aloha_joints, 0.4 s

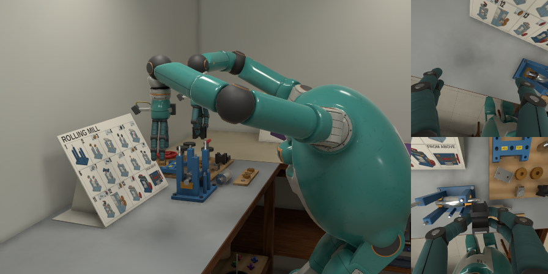R joints 134 66 -85 106 -66 93 -5, 458 -135 1013, -2 -4 -100, -26 -96 4, 22, tips 0 -19 145, 12 20 146, -12 20 146. L joints 122 71 -72 90 -74 102 -41, 536 230 1029, 0 0 -100, 0 -100 0, 126, tips 0 75 145, 12 -74 147, -12 -74 147. Torso joints 392. Base. Camera 313 1592 1369, 7 -97 -22, -100 -7 -1
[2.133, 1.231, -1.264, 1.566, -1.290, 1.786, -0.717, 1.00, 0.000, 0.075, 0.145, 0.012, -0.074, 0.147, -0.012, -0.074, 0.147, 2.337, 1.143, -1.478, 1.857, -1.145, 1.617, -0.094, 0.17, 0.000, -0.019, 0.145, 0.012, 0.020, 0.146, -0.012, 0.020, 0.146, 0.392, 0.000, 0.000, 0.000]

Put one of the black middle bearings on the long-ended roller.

[2.133, 1.232, -1.264, 1.566, -1.289, 1.786, -0.717, 1.00, 0.000, 0.075, 0.145, 0.012, -0.074, 0.147, -0.012, -0.074, 0.147, 2.426, 0.885, -1.429, 1.574, -1.092, 1.712, -0.074, 0.06, 0.000, 0.005, 0.133, 0.012, 0.001, 0.139, -0.012, -0.001, 0.138, 0.392, 0.000, 0.000, 0.000]
